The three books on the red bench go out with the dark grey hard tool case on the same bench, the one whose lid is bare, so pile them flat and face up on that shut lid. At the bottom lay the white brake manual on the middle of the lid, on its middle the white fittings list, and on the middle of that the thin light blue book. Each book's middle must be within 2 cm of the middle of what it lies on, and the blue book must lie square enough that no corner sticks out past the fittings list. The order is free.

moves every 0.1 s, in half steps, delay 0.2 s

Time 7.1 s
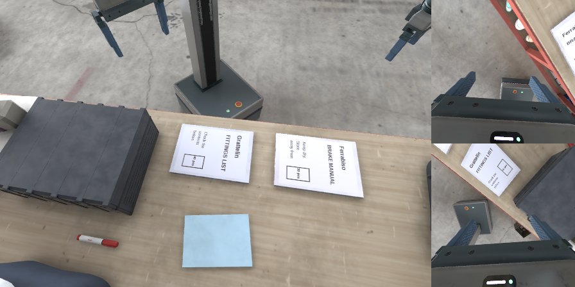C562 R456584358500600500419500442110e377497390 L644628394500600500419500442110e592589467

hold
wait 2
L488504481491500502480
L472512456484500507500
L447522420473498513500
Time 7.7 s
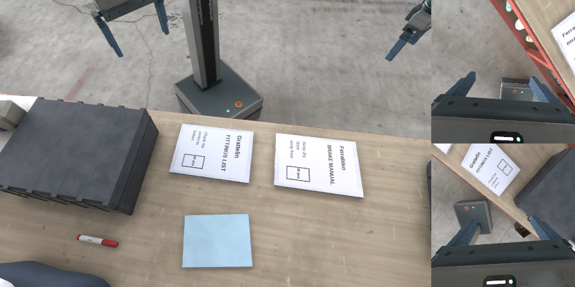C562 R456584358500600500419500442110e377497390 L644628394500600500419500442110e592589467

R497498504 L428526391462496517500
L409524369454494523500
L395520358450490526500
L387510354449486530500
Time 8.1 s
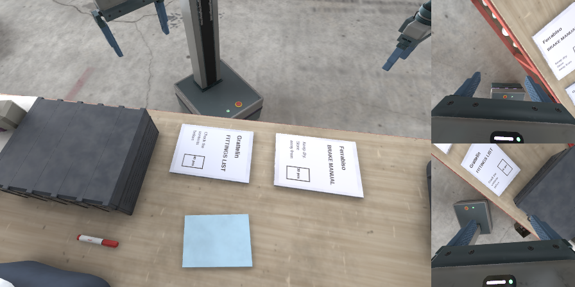C562 R456584359500600500419500442110e377496390 L636631382494599486420486442090e590588465

L381504353448482532500
L378494357450478537500
L376486358451472541500
L373478362452468545500
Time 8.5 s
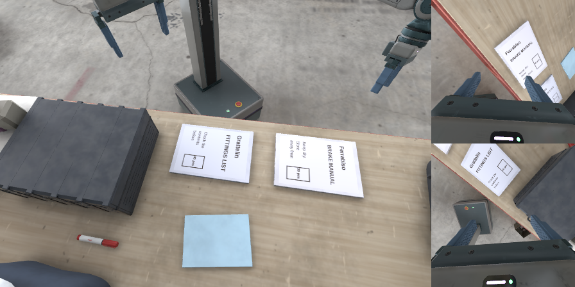C562 R456584358500600500419500442110e377497390 L618634359481589460428459444090e583587460

L373472366453464550500
L378468377459460551500
L390466391463458552500
L411470414473462543500
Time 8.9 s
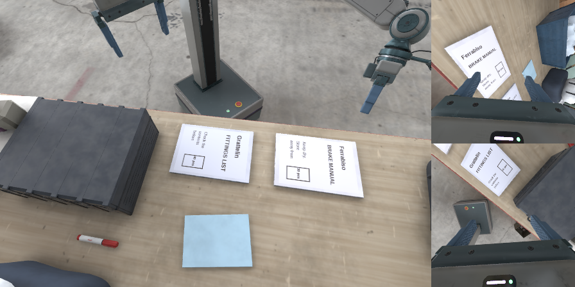C562 R456584358500600500419500442110e377497390 L599632336470570435451430447090e576585454

L435476438479470534500
L463484464487480522500
hold
L495494497497496505500
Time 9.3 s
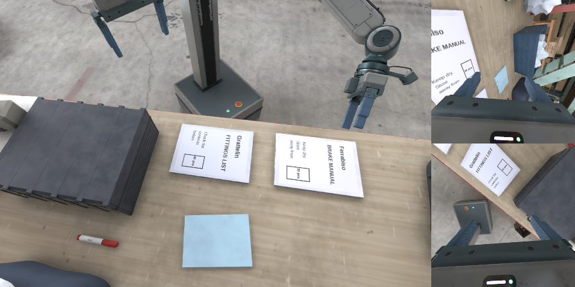C562 R455584358500600500419500442110e377497390 L585628323470553420479415452090e569583450

hold
R499496504
hold
L499496504
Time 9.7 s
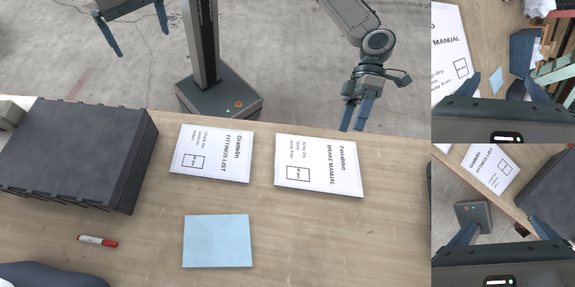C562 R456584359500600500419500442110e377496390 L584627321471550418483413453090e568582449

hold
L499494506
L498492508
hold
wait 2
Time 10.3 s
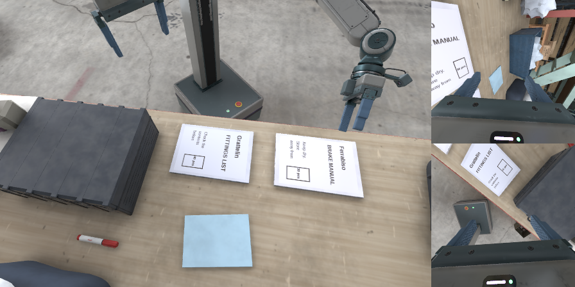C562 R456584358500600500419500442110e377496390 L583627321471550419483413453090e568583450

hold
R499498504
R499504504e502504498 L499504504e503502496
R499516504e502518498 L501514504e503514496
R499532504e502534498 L501530504e503530496
R499546504e502542498 L501546504e503542496
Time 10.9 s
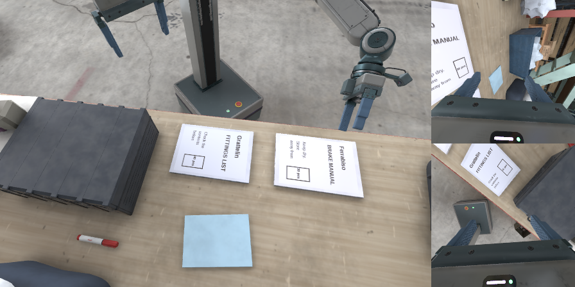C562 R456584358500600500419500442110e377496390 L583627322471550418483413453090e567583450

R499560504e507544495 L500560502e505546495
R500566502e509546494 L500566502e507548493
R500564502e507550495 L500564502e505550495
R499558504e505554497 L501558504e503554496
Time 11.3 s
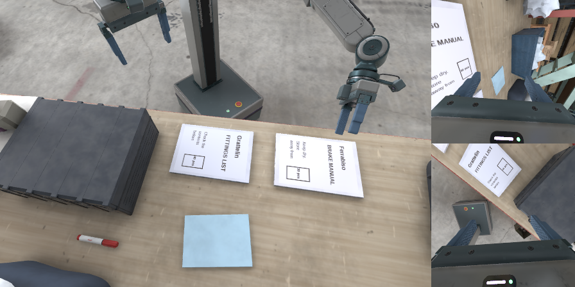C562 R456591359500600500419500442110e377503390 L583634322471550419483413453090e567589450

R499554504e502554498 L501554504e503554496
R499554506e502554498 L499554504e503554496
R499554504e502554498 L499554504e503554496
R499558504e505554497 L500556502e503552496
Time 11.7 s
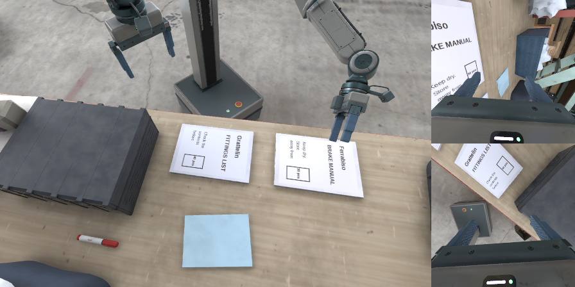C562 R456601358500600500419500442110e378511390 L583644322471550419483413453090e568598450

R500556502e502554498 L500556502e503554496
R499556504e502556498 L500556502e503556496
R499556504e502558498 L499556504e502558498
R499558504e502558498 L499556504e502556498
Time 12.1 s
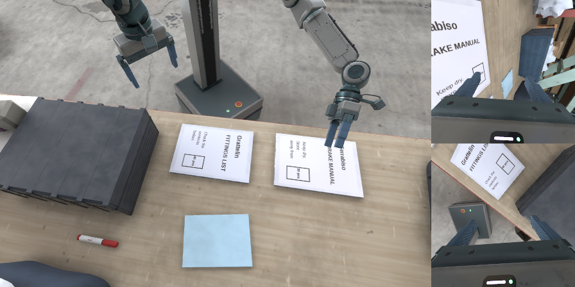C562 R456610359500600500419500442110e378521390 L583653322471550418483413453090e568608450

R497556504e502556498 L499554504e502556498
R497548504e500558502 L501548504e500556498
R499536504e497552504 L501536504e498550500
Re498534502 Le500532498
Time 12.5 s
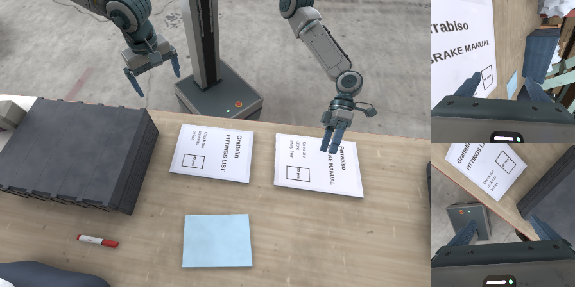C562 R456620359500600500419500442110e378530390 L583663322471550419483413453090e568617450

hold
hold
hold
hold
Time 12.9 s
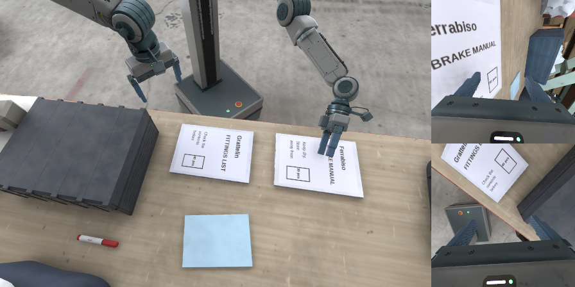C562 R456625359500600500419500442110e377537390 L583668322471550419483413453090e567624450

L500498502
R498498502
hold
L500502502
L502506502
L502510502
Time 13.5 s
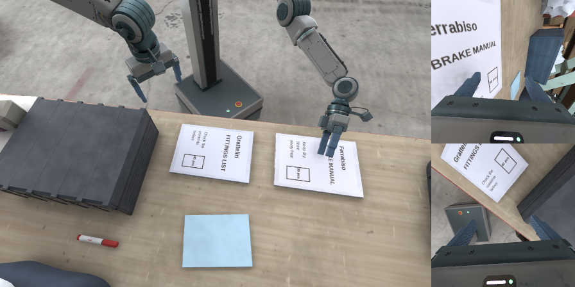C562 R456625359500600500419500442110e377537390 L583668322471550419483413453090e567624450

L504512501
L502512500
L502512500
L502512500
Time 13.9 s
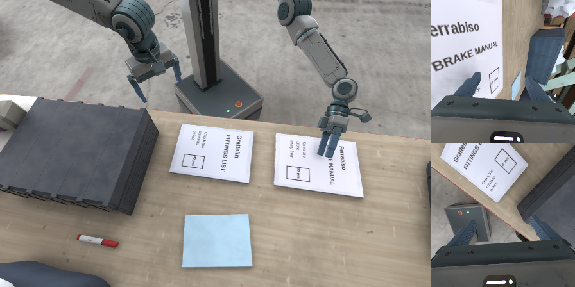C562 R456625359500600500419500442110e377538390 L584669321471550418483413453090e568623449

L502512500
L500512502
L500510500
L499496504
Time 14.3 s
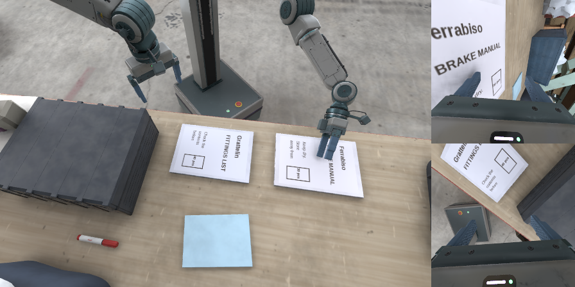C562 R455625359500600500419500442110e377538390 L584672321471550419483413453090e570621448

hold
hold
hold
hold
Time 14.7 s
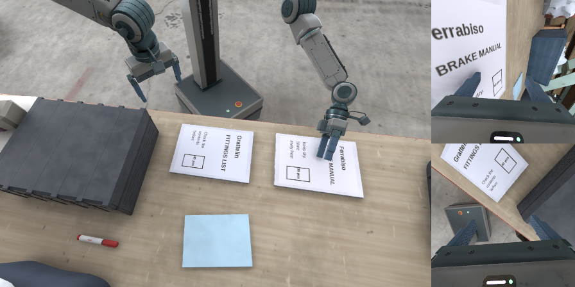C562 R455625359500600500419500442110e377537390 L584672321471550418483413453090e570620448

hold
L499500504
L501504506
L509506524
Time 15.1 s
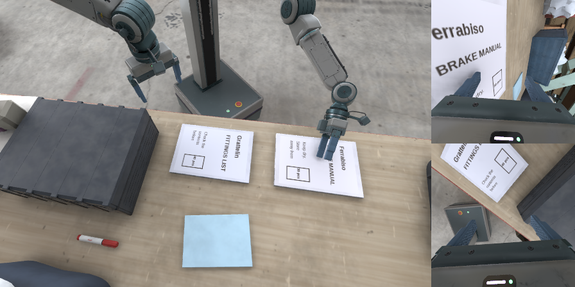C562 R456625359500600500419500442110e377538390 L584672321471550418483413453090e570621448

L521506547
L538506575
L548506596
L554506607
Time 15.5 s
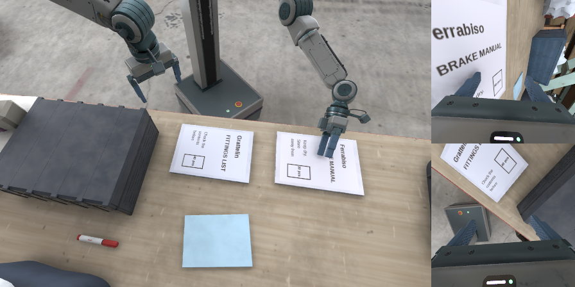C562 R455625359500600500419500442110e377538390 L586673324471550418483413453089e569624450

L555506609
L549506600
L541502586
L531490566498500502500
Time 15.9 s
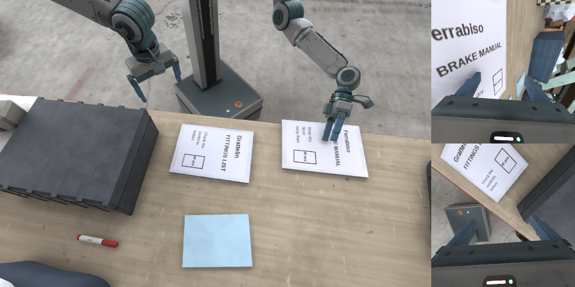C562 R455625359500600500419500442110e377537390 L594673340471550418483413453089e568637463

L522476553493500503500
L518466559489500504500
L517466575485500505500
L519474594480500506500
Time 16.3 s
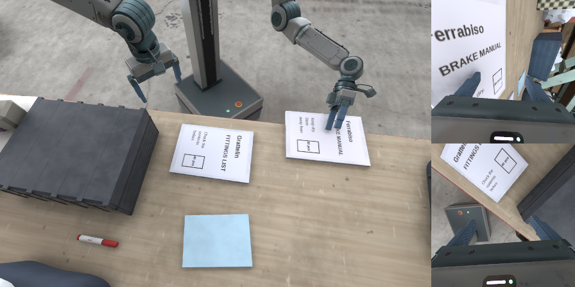C562 R456625358500600500419500442110e377537390 L599671350470548418484412455090e568644472

L521484608478500508500
L521490615476500507500
L521498615476500509500
L519522598469502510500
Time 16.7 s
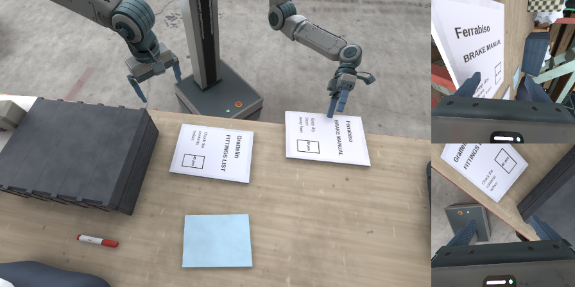C562 R455625359500600500419500442110e377538390 L602668364469539413487408463090e568650484

L517550577465502513500
L512576549460500514500
L509586526460500516500
L501574494467498514500
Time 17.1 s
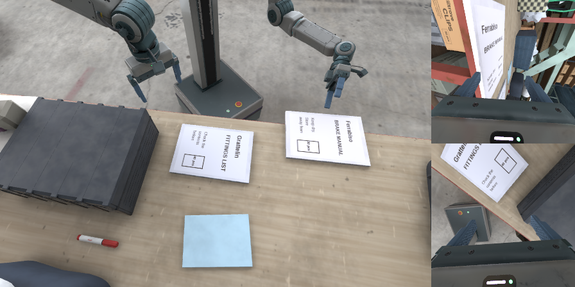C562 R455625359500600500419500442110e377538390 L604672378466522409492403479090e569656501

L492552468476498509500
L483530445485498505500
L478518436491498502500
L478510436494500501500
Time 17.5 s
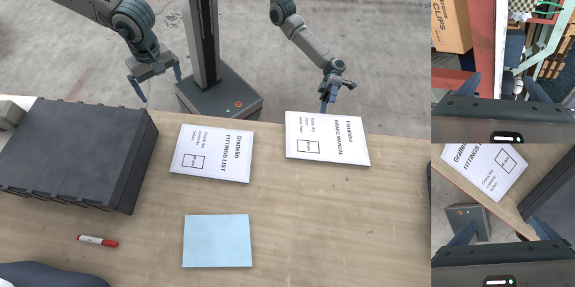C562 R456625359500600500419500442110e377537390 L604683377466504406499400496090e571656500

L480506441496500501500
L486502460
L492500478
hold
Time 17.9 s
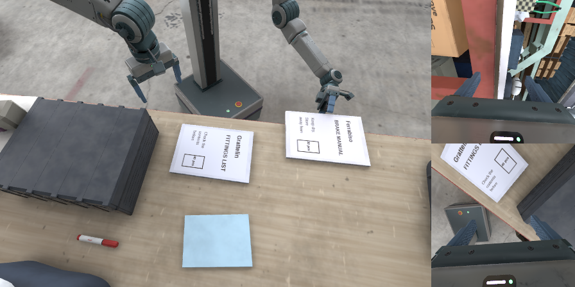C562 R455625358500600500419500442110e377538390 L601685367466500406500400500090e572652490

hold
hold
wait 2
L500496502
L500496502500500500460
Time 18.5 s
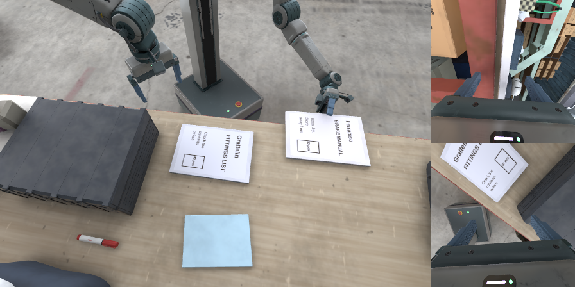C562 R455625359500600500419500442110e377538390 L600686365466500406500400500090e573650487

L500496502500500500460
L500498502500500500460
L500498502500500500460
L500498502500500500460
L502496502500500500460
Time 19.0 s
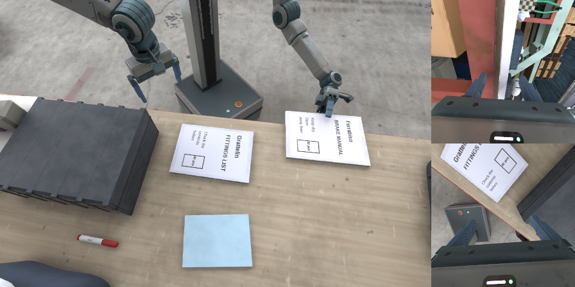C562 R455625359500600500419500442110e377537390 L600686365466500406500400500054e572650487

L502496502500500500460
L502496502500500500464
hold
L500496502
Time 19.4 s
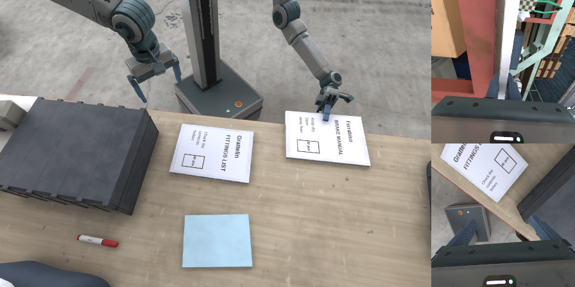C562 R455625359500600500419500442110e377537390 L600686365466500406500400500012e573650487

hold
hold
hold
hold
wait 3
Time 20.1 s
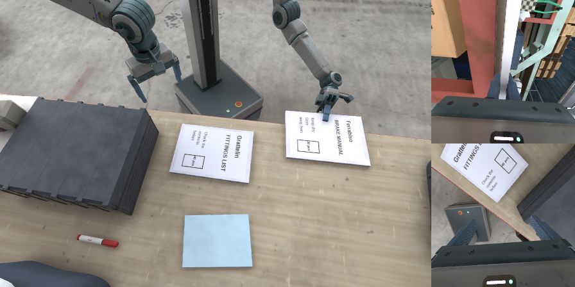C562 R456625359500600500419500442110e377538390 L600686365466500406500400500012e572650487

hold
hold
hold
L502496500
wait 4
R499490504e502490498 L500490502
R499480504e502480498 L500480502e500484498
R499466504e502466498 L500466502e500468498
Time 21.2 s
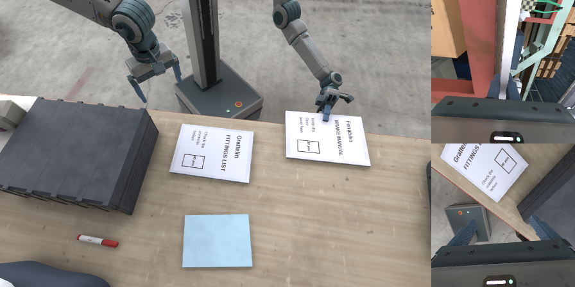C562 R456625359500600500419500442110e377538390 L600686365466500406500400500012e573650486

R499454504e502452498 L500450502e501454496
R497440504e500446500 L499436504496500501500e500446498
R497428504e498444502 L499424504e498444500
R497430504e500442502 L499426504494500501500e500442500
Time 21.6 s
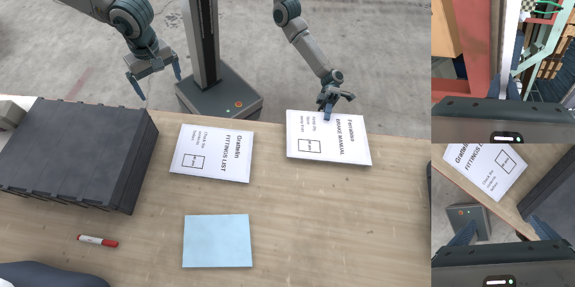C562 R456621358500600500419500442110e377534390 L600682365466502406500400498012e572647487

R499434504e500440500 L500430502e500442498
R499442506e502440498 L499438504e503442496
R499442504e502438498 L500440502e503442496
R499442504e502440498 L500440502e503442496
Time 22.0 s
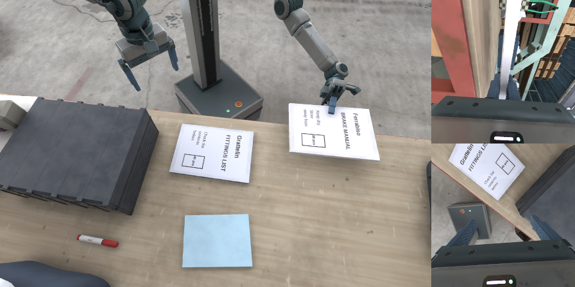C562 R456611358500600500419500442110e376526391 L600672365466501406500400499012e572638487

R497440504e502442498 L499438504496500501500e500444498
R497442505e502442498 L499438504e500444498
R497444505e502440498 L499440504e501444496
R497442505e502440498 L499440504e501444496
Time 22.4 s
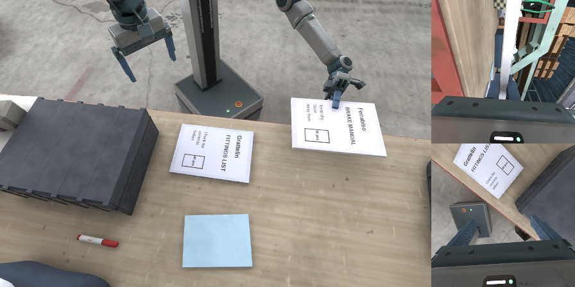C562 R456602358500600500419500442110e376518391 L600663365466500406500400500012e572630487

R499444504e504438499 L500442502e503442496
R499442504e502440498 L500440502e503444496
R499446504e505440497 L500442502e503444496
R497446505e502442498 L499442504e503444496
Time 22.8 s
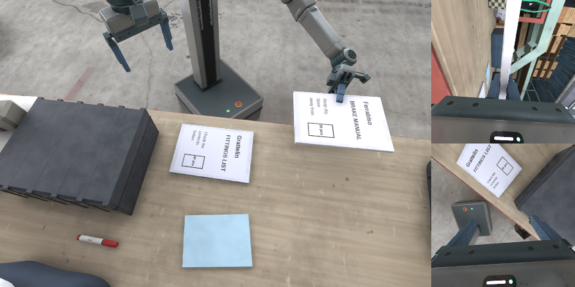C562 R456594358500600500419500442110e376509391 L600655365466500406500400500012e572622487

R497444505e502440498 L499442504e503442496
R497442505e502440498 L499440504e503442496
R499442506e502438498 L499438504e503442496
R499444504e505438497 L501440504e503442496
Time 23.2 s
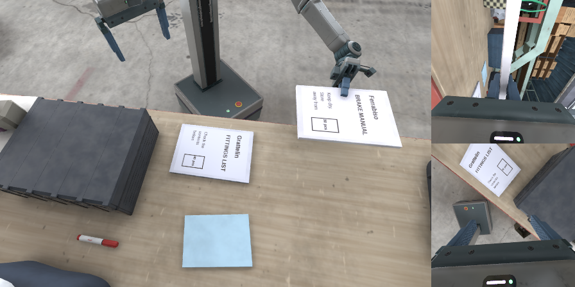C562 R456586358500600500419500442110e376501391 L600647365466500406500400500012e572613487

R499450504e507436495 L501446504e505442495
R497462504e509440494 L499460504e506446491
Re507458495 L500472502e506462491
R499486504 Le504478493
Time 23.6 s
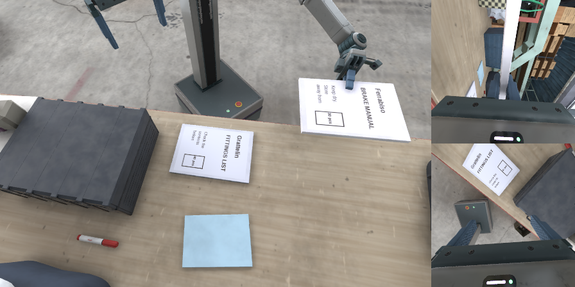C562 R456577358500600500419500442110e376492391 L600639365466500406500400500012e572605487

L500490502
hold
R499494506
hold
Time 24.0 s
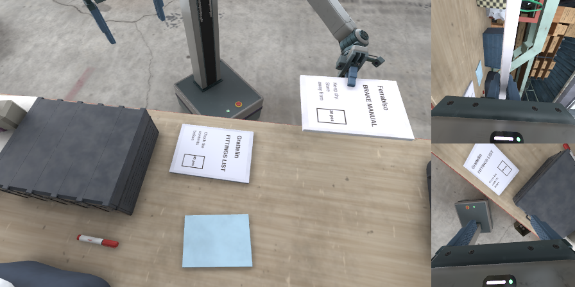C562 R456575358500600500419500442110e377487390 L600636365466500406500400500012e573600486

hold
R506502479489500492460 L476484499498506502500
R517508446479498481500 L452476494498516502500
R530512404464498468500 L425468489496528501500
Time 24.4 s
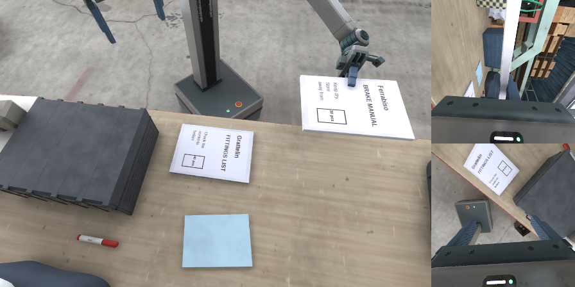C562 R456575358500600500419500442110e377487390 L600636365466500406500400500012e573600486

R537512371449496459500 L411466488496540499500
R542508347438496453500e469622520 L407466487496546499500
R542500337430494451500e480594516 L412468490496550501500
R537488340426492452500e487572514 L420472494498550502500
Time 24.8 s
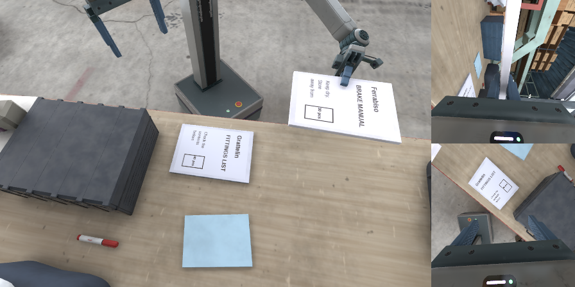C562 R460577346513598485420502441090e373497392 L591633363455500411500400500012e571600484

R531478351423492458500e487614526 L425474497498550502500
R524472366420490461500e490646531 L429472506498550502500
R518468375417488465500 L431468518498552502500
R510468390414486470500 L432462531498552502500
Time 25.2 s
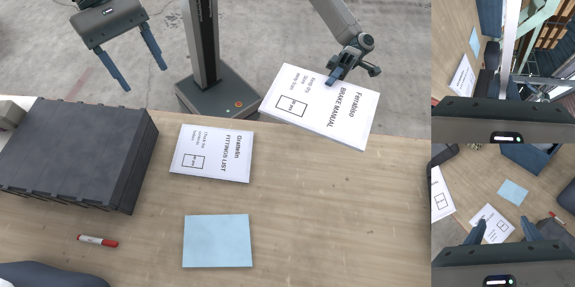C562 R466577321538580453422500437070e370512394 L578629361432500426500400500012e573593474

R507470406413484476500 L434458544498552502500
R509476428411480484500 L431454547498552502500
R514486450410476492500 L425450546498550502500
R523502476411472498500 L425452536497544504500
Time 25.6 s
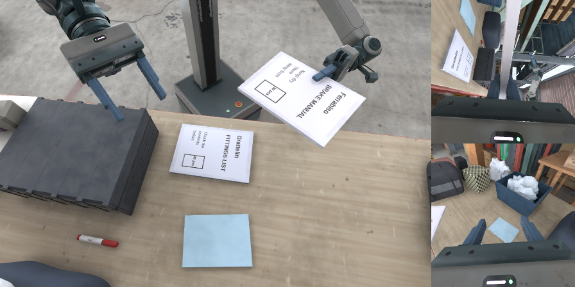C562 R468573301553545428425485435070e371537400 L567625364414501448499400500012e576587466

R535520501413468505500 L427456526497532504500
R548540526418464512500 L448468516497520504500
R562562547423458519500
R575582571429452526500 L488488508
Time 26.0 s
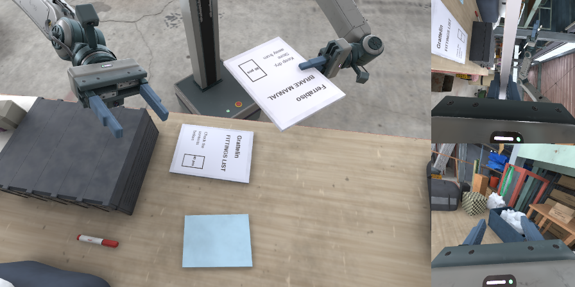C562 R471573294565508424434456439070e378560406 L556619369404501471499400500012e572585462

R584602587435446529500 L496492507
R590618600440442533500
R588626610446438532500
R582632619453432531500 L499494504499500504500
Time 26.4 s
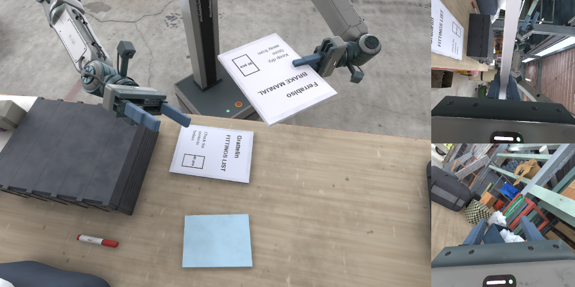C562 R481584302581489443454427449070e391579411 L552617370403501475499400501012e570585462

R574632626457428530500 L499494504501500504500
R559626629462422527500
R544616632465420523500
R526594624468418516500
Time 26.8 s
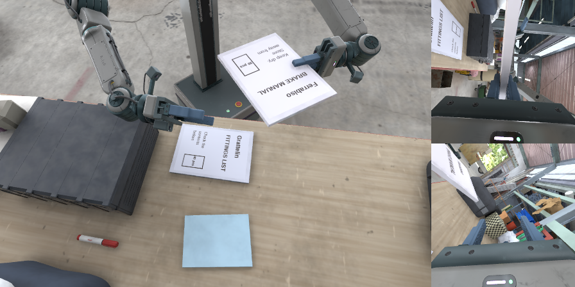C562 R495604319597492477484409462070e405590413 L552617370403500475500400501012e570585462

R508570612472420508500
R493532584472426498500 L499492504
R484498556471434490500
R487468524471450484500
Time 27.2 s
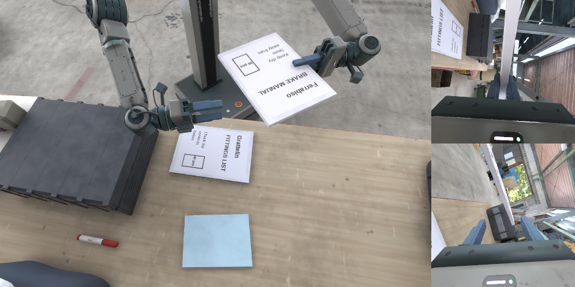C562 R501621338598502520506403478070e418594410 L552617370403500475500400500012e570585462

R496452501471466482500
R502456492479482485500
hold
R500484500
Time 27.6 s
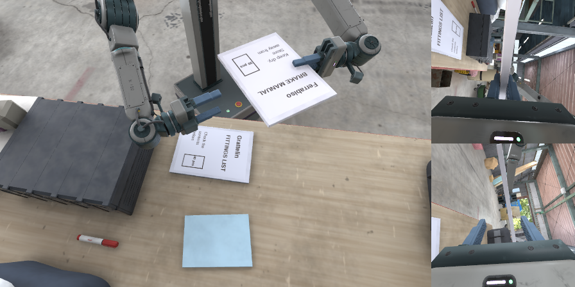C562 R499620344588501548504400494070e427592401 L552617370403500475500400500012e570585462

hold
hold
hold
hold
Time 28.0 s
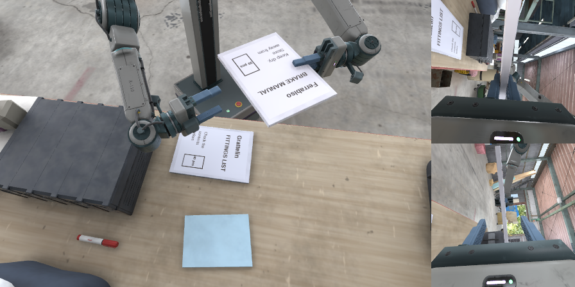C562 R499617343586500551500400500070e429591399 L552617370403500475500400500012e570585462

hold
R501494504
R501492506 L498492508
hold
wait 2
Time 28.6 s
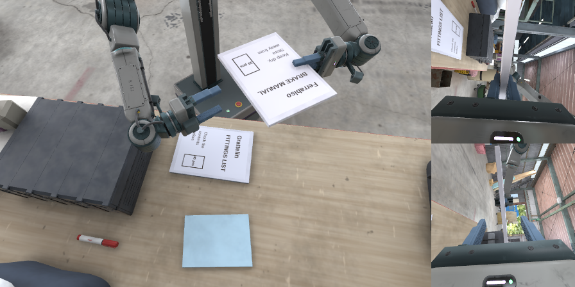C562 R499617343586500551500400500070e429591399 L552617370403500475500400500012e570585462

hold
R521496519
R541496531
R564496548
R575494554
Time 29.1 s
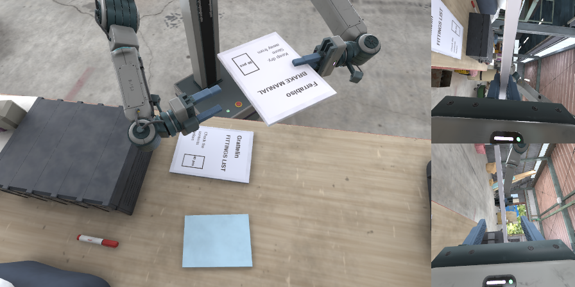C562 R500617343586500551500400500070e428591400 L552617371403500475500400500012e569586462

R582496560
R584494560
R577496555
R564496548500498500500
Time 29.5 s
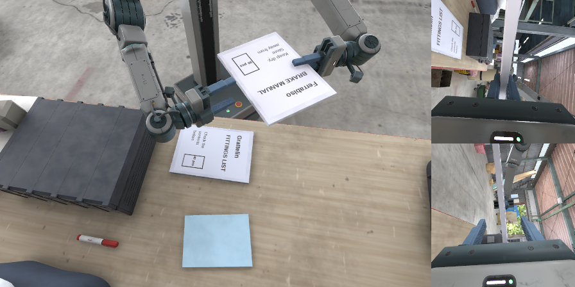C562 R510617350586500551500400500070e431595405 L552617371403500475500400500012e569586462

R544496534
hold
hold
hold
